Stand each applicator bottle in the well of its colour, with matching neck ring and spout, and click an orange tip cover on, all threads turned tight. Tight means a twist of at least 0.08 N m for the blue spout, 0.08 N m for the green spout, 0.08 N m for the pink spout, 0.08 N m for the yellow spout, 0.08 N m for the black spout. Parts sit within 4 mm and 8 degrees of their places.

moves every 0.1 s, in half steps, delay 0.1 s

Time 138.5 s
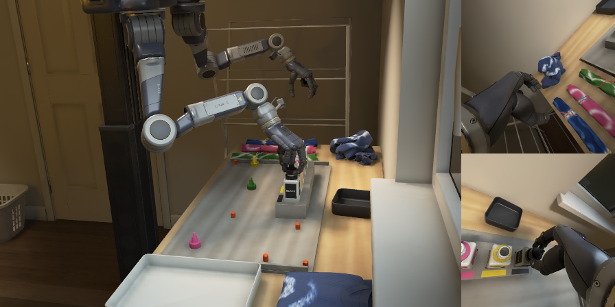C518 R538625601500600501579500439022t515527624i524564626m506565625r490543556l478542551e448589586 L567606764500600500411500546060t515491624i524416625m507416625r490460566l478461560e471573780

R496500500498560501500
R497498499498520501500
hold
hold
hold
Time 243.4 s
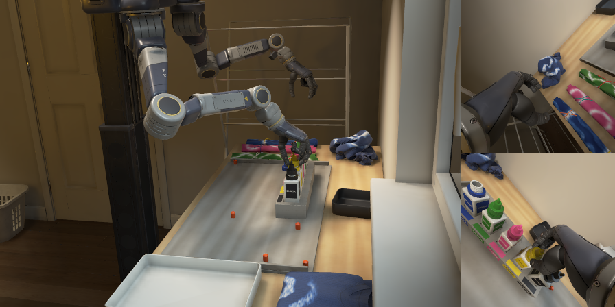C518 R542625619499600501600500502022t515528624i524564626m506564625r490542556l478541551e453575569 L567606764500600500411500546060t515491624i524416625m507416625r490460566l478461560e470573780

R497500499498610501500
R496502497498608501500e571524578
R495504498498600501500
R496500500498562501500
R496500500498522501500
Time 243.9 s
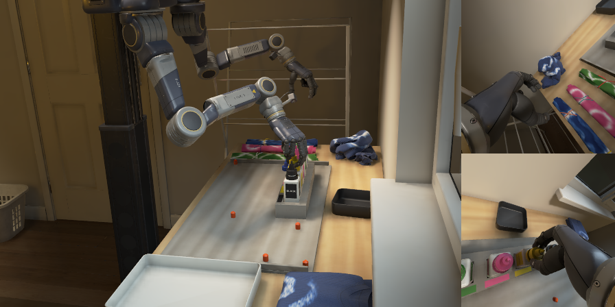C518 R542625619501600501556500417022t515528624i524564626m506564625r490542556l478541551e466586591 L567606764500600500411500546060t515491624i524416625m507416625r490460566l478461560e471573780

hold
hold
hold
hold
Rt503523493i498487496m500490496r500501499
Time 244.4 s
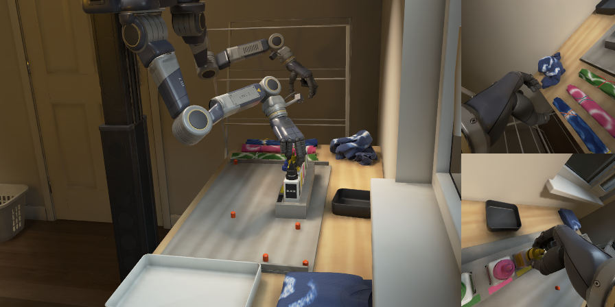C518 R542625619501600500547500412022t515528624i524564626m506564625r490542556l478541551e468586593 L567606764500600500411500546060t515491624i524416625m507416625r490460566l478461560e470573780

Rt501508498i499496499m500496499r500501500
Rt500499500i500501500m500501500r500499500
R496498497500492500500t500498500i500502500m500502500r500499500
R496500497501452502500t500498500i500503500m500503500e468498467
R498500496501412502500t500497500i500504500m500504500
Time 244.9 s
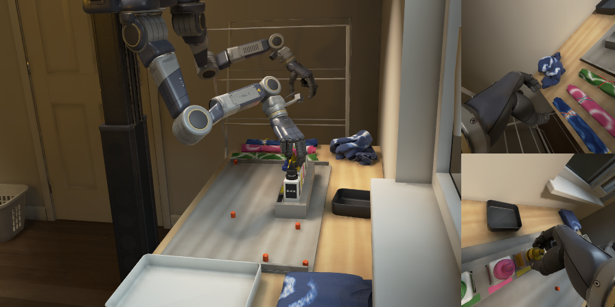C518 R542625619501600500548500412026t515525624i525566626m506566625r490542556l478541551e468586593 L567606764500600500411500546060t515491625i524416625m507416625r490460566l478461560e470573780

R496498497500396500500t500495500i499507500m500506500r500499502l500500503e430484428
R497498499502392499500t500496500i499505500r500499506l500499503e444464416
R499500498502390499500t500498500r500499505l501498506
R499500498502392499500e488420410
R497498499502406499500r500500502l500500503
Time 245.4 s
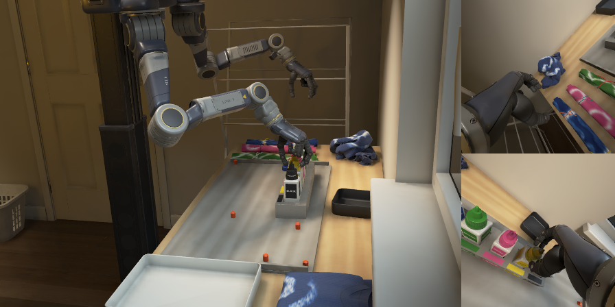C518 R542626619499600500599501489038t515520624i524573626m506573625r490540561l478540555e453579573 L567606764500600500411500546060t515491624i524416625m507416625r490460566l478461560e470573780

R499498498502420499500r500500502l500500502
R499498498502426499500t500501500i500499499r500500502l500500502
R501496497502430499500r500500502
R501496497500432500500r500500502
R502496499500428500500
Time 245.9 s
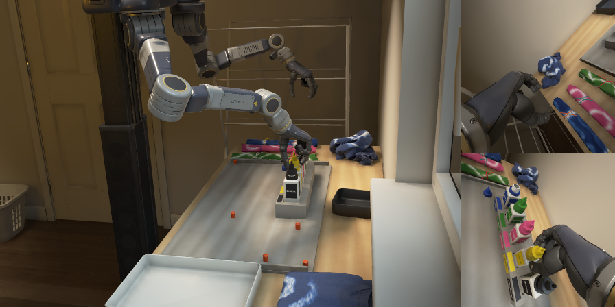C518 R542626619499600500578501562037t515521624i523572625m506573625r490540564l479539559e460557558 L567606764500600500411500546060t515491624i524416625m507416625r490460566l478461560e470573780

R501498502502422499500
R499498503503414501500
R497498504500402500500
R497498504502392499500e595482555
R498498501502390499500
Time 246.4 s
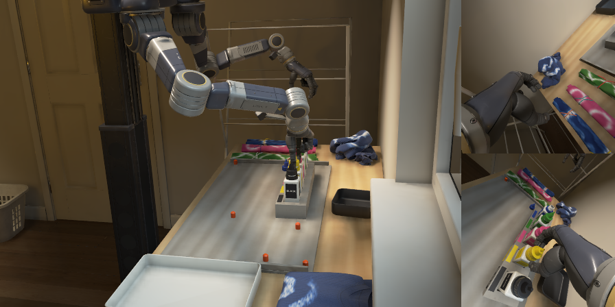C518 R542625619499600500522501598037t515521624i523572625m506573625r490540566l479539559e474557565 L567606764500600500411500546060t515491624i524416625m507416625r490460566l478461560e470573780

R498498501500392500500
R496500500500392500500e590472589
R496500500499390498500
R496498497499390498500
R496498497498416501500
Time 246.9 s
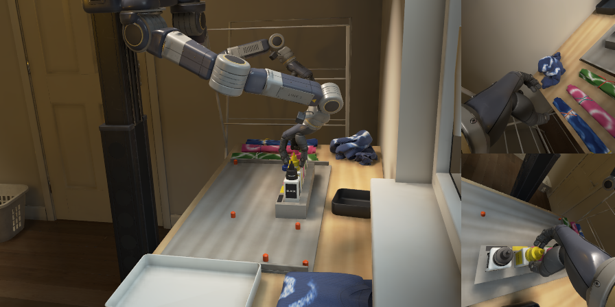C518 R542625619500600500420500560037t515521624i524572625m506573625r490540566l479539559e498550586 L567606764500600500411500546060t515491624i524416625m507416625r490460566l478461560e470573780

R496498497498460501500
hold
hold
hold
hold
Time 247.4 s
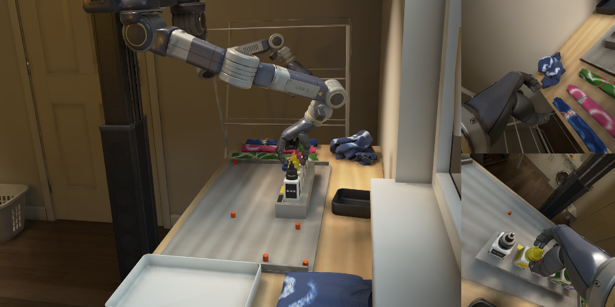C518 R542625619499600500403499526037t515521624i523572625m506573625r490540566l479539559e503548594 L567606764500600500411500546060t515491624i524416625m507416625r490460566l478461560e470573780

R497498499499500498500t500504500i500497500m500496500
Rt500505500i500496500m500495500
R499498498t500505500m500495500
Rt500505500i500496500m500495500
Rt500504500i500496500m500495500
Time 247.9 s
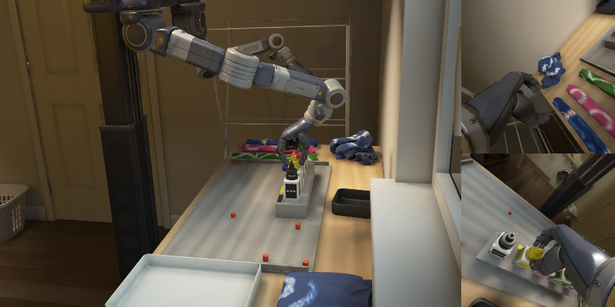C518 R542625619500600499403500526028t515525624i523569625m506568625r490540566l479539559e502548594 L567606764500600500411500546060t515491624i524416625m507416625r490460566l478461560e470573780

Rt500499500i500496500m501500500
R496500497502502499500t501512497i499496499m500495498r500500499l500500499
R496500497502504499500t502525492i499491497m500490495r500500497l500500497e501494497
R497500499500514500500t504534486i498487495m499485493l501500497
R497498499500530500500t504531488i498486496r500500497
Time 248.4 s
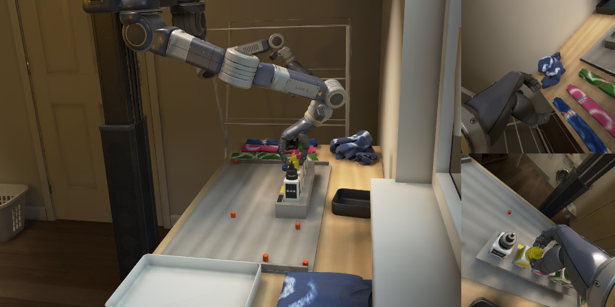C518 R542625619500600500404500527023t515528624i524567625m506566625r490540564l478539558e502548593 L567606764500600500411500546060t515491624i524416625m507416625r490460566l478461560e470573780

R496498497500560500500i498485496m500484494r500500497l501501498
R496500497499586498500t503530488i498484495l500500498e456518435
R496500497500598500500r500500497l500500498
R496500497502600499500l500500498e429522422
R497500499502600499500r500501497l500501498
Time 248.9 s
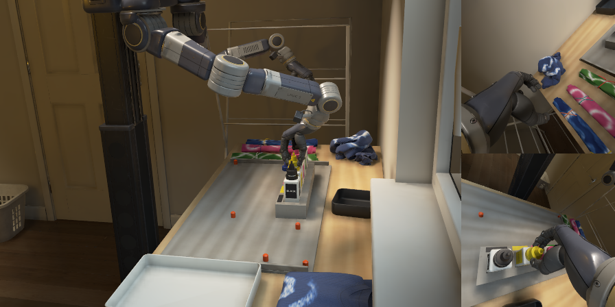C518 R542625619500600499430501572022t515529624i524566625m507566625r490540560l479540555e493552580 L567606764500600500411500546060t515491624i524416625m507416625r490460566l478461560e470573780

R497500499500600500500
R499500498500602500500e413518444
R499500498500600500500t505531487r499501499l500501498
R497500499500592500500
R497500499500584500500
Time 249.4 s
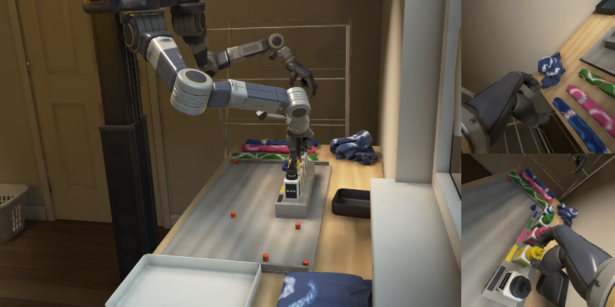C518 R542625619499600499528501596022t514529624i524566625m507566625r490541557l478541552e470557563 L567606764500600500411500546060t515491624i524416625m507416625r490460566l478461560e470573780

R497500499500578500500r500501499e456506484
R497500499500572500500e456534502
R498500501500572500500e458556519
R497500499500574500500
R497500499499580498500
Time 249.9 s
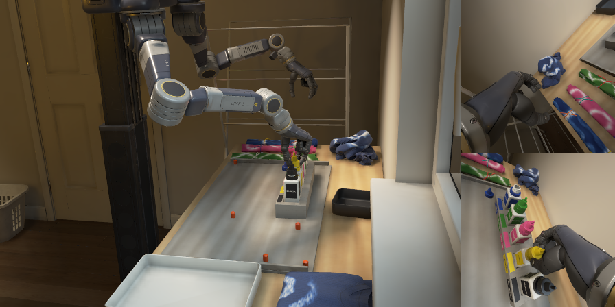C518 R542626619499600500581501559022t515529624i524566625m507566625r490542556l478542551e457563561 L567606764500600500411500546060t515491625i524416625m507416625r490460566l478461560e470573780

R499500498497590499500
R499500498498598501500
R499500498498602501500e521566586
R496500497498598501500
R496502497498590501500e551524564
